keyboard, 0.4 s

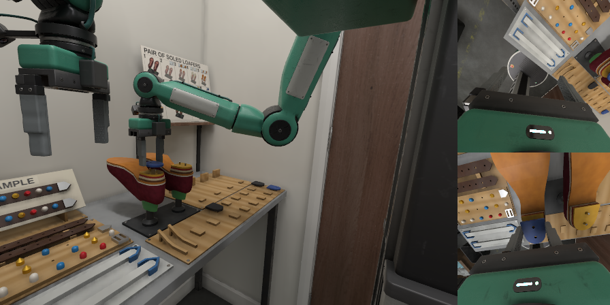R -220 149 641, 0 100 -1, 55 1 84, 48. L -227 52 336, 0 100 0, 7 0 100, 110. Base. Camera 353, 1 18 98, 100 -5 0

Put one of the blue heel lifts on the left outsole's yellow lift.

R> a1 f9 w1 x10
